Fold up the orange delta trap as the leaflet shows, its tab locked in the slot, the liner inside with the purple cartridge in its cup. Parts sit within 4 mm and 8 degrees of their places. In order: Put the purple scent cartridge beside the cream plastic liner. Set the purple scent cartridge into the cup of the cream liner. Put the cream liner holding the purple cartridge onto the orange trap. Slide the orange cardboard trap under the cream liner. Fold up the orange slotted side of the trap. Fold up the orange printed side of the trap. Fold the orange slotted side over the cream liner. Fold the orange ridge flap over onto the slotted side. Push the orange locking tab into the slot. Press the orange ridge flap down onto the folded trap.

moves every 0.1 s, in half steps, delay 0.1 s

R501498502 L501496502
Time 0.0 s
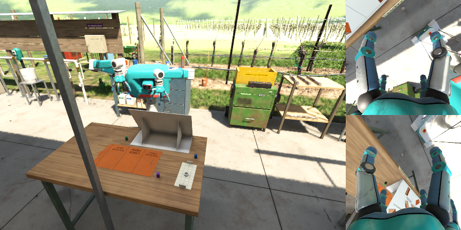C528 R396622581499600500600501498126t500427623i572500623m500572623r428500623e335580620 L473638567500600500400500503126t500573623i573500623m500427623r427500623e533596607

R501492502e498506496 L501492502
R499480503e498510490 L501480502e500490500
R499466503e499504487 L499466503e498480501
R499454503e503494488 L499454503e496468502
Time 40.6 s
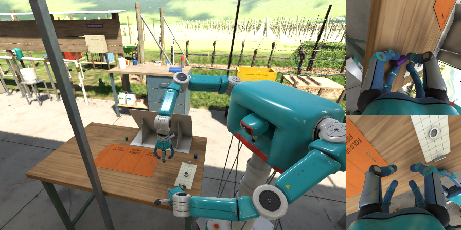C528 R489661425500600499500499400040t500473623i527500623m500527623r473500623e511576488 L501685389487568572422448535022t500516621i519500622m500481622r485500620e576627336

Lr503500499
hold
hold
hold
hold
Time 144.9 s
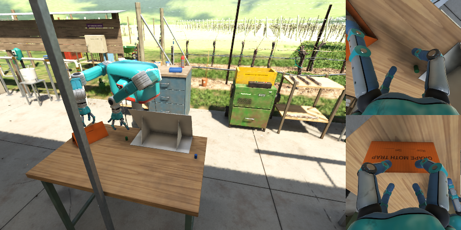C528 R347655514499600501600501506067t500460623i540500623m500540623r460500623e315596579 L397671524495600503547500588050t500532623i595500610m500469623r404500609e453575495

R473450553 L485510572498498494500
R482464538 L491508550498498496500
R493480518 L498504525
hold
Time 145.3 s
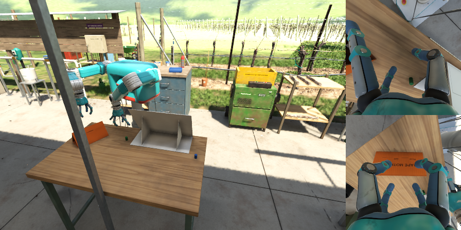C528 R341644525499600501600501506066t500460623i540500623m500540623r460500623e303589586 L395674539500600500546500589050t500532623i595500610m500469623r404500609e439579498

R501498502
hold
R501500502t500504500i496500500m500496500r504500500 L499498503500498500500
R506508493497500497500t500512500i488500500m500488500r512500500 L497502508499482498500
R508516483495502493500t500512500i488500500 L491506515499464498500
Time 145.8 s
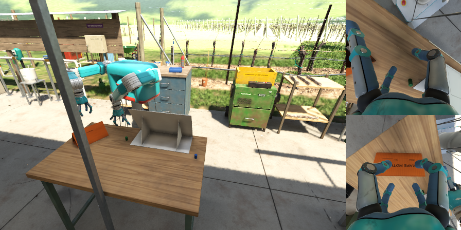C528 R340643525499600501600501506065t500461623i539500623m500539623r461500623e302589587 L395674540500600500545500589050t500532623i595500610m500469623r404500609e438579499

R511526476492502491500t500501500i498500500m500498500r502500500 L485512522499440498500
R515532470489502489500t500505499i492500498m500492498r508500498 L479516528499422498500
R516534467488500488500t500501500i499500500m500499500r501500500 L477520532499412498500
R516534467488500488500t500507498i492500498m500492498r508500498 L477520532499408498500
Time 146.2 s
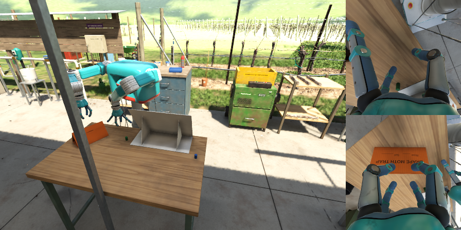C528 R343649520505600496600495505049t500469623i530500623m500531623r469500623e304594586 L392677544501600500505499600050t500532623i595500610m500469623r404500609e434585500

R515536470489502489500t500509497i488500496m500488496r512500496 L478520531499412498500
R513536475489502489500t500501500i499500500m500500501r500500501 L480518530499420498500
R509534485t500502500i496500500m500496500r504500500 L485512522500440500500e484522509
R504534494t500496502i506500503m500505503r495500503 L490506513500460500500
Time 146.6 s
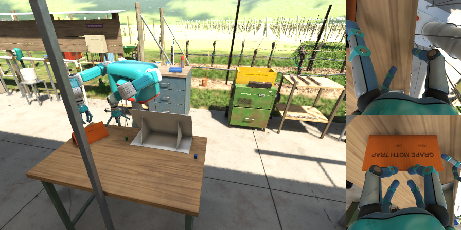C528 R346657513514598488599487505031t500477621i521500620m500521620r479500620e306601585 L387682551503600501444500583050t500532623i595500610m500469623r404500609e429594502

R502534499 L488502497500480500500
R502530499m500504501 L482500484
R501522502 L476500475
R501514502 L476500475
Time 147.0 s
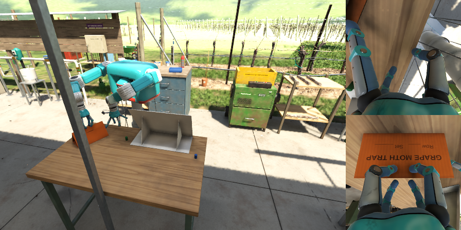C528 R347665512515598487599486505038t500474623i526500623m500525623r475500623e308605584 L384683550503600502429500571050t500532623i595500610m500469623r404500609e427596503

R501510502 L477500477
R501510502 L481500482
L489498489
hold
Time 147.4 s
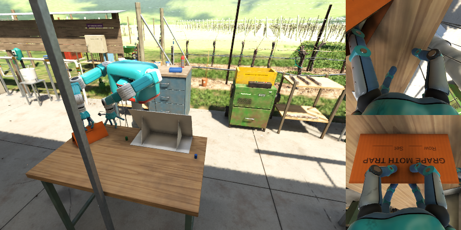C528 R347668512515598487599486505040t500473623i527500623m500527623r474500623e308607585 L379683545503600502429500571050t500532623i595500610m500469623r404500609e427596503

hold
hold
L502502499
L502508499
Ri499500500m500499500 L503508503
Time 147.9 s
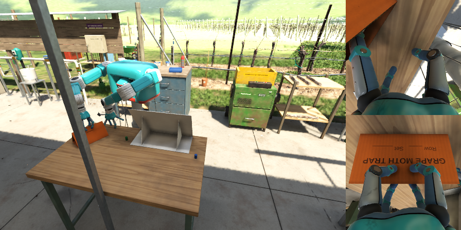C528 R347668512515598487599486505040t500473623i527500623m500527623r473500623e308607585 L378684545502600502429500571050t500532623i595500610m500469623r404500609e427596503

L502506506
Rr500500499 L502506504i501500499
L503506503i502500499
Li503500497
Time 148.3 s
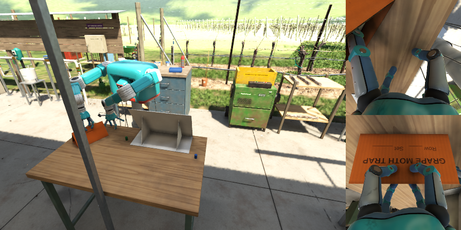C528 R347668512515598487599486505040t500473623i527500623m500527623r473500623e308607585 L378686545502600502429500571050t500532623i596500609m500469623r404500609e427597504

Li502500498
L502500499i499500501
Rr501500500 L504500498i497500502
L506498498i496500503
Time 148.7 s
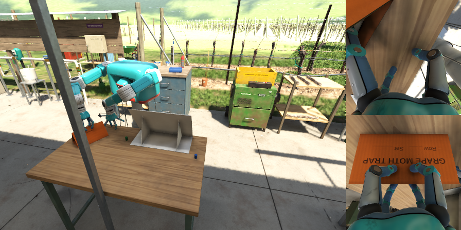C528 R347668512515598487599486505040t500473623i527500623m500527623r473500623e308607585 L379686545502600502430500571050t500532623i599500606m500469623r404500609e427598504

Rr501500501 L506498498i496500504
L505498496i495500505
L506500498
L504500498i496500504
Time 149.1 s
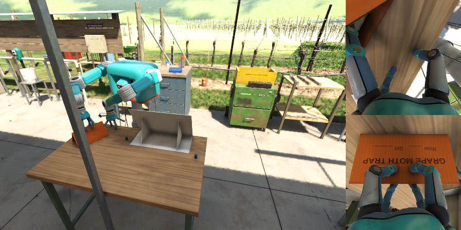C528 R347668512515598487599486505040t500473623i527500623m500527623r473500623e308607585 L379686544502600502430500571050t500532623i598500607m500469623r404500609e428598503

hold
Rm500498501 L499494498i496500503
L497488499i495500504
Ri498500500m500498500 L497484499i495500504
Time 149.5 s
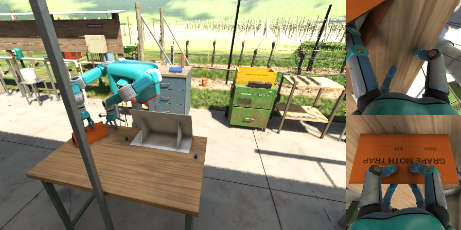C528 R347668512515598487599486505040t500473623i527500623m500527623r473500624e308607585 L380686544502600502430500571050t500532623i597500608m500469623r404500609e428597503

Rt500496501i503500500m500503500r496500500 L500482504i494500504
R501500502t500487500i513500500m500513499r486500499 L512486519i498500501
R501498502i516500500m500516499r484500499 L527492532i504500497
R501492502i511500500m500513499r489500499 L534494538i507500495
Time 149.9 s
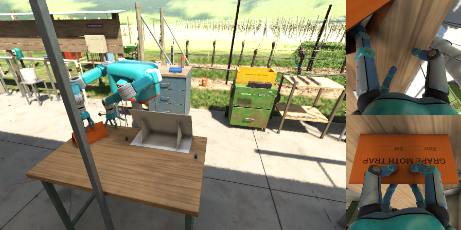C528 R347668512515598487599486505047t500469624i530500623m500530624r470500623e308607585 L380683545502600502429500571050t500532623i587500616m500469623r404500609e428596503

R501484502m500505500r496500500 L532494534500502500500
R501466502i501500500 L522492517500518500500
R501446502m500499500e491466499 L515488496500536500500i503500497
R495424513i499500500 L516482482501560502500i503500497
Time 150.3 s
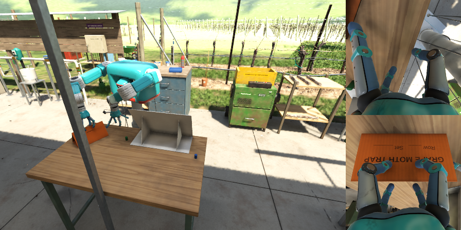C528 R347665512515598487599486505067t500460623i540500623m500541623r460500623e308606585 L386682551503600502433500575050t500532623i592500612m500469623r404500609e428595503

R487414530m500499500 L520478476501578502500i503500497e516458491
R477418549 L523476473499590503500i506500495
R471430560 L524474470499594503500
R473450553 L524474470499590503500
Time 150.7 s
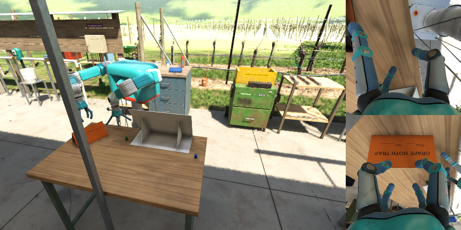C528 R344649517514598487599486505066t500460623i540500623m500540623r460500623e300597589 L391678546502600501482500598050t500532623i592500612m500469623r404500609e432587501

R481466536 L522478475501580502500i502500498
R491482519 L516484482500562500500
R499492507 L510488487500542500500e507480501
L506492493500520500500
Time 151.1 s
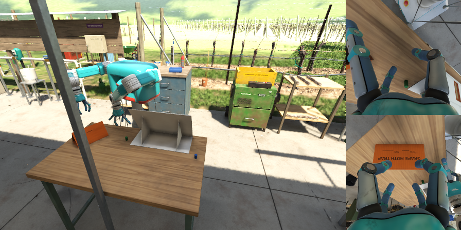C528 R339641525514598486599486505066t500460623i540500623m500540623r460500623e293593595 L395674541500600500539500592050t500532623i596500609m500469623r404500609e438581498

L503496501500506500500i502500498
hold
L501498502
L500498500500496500500
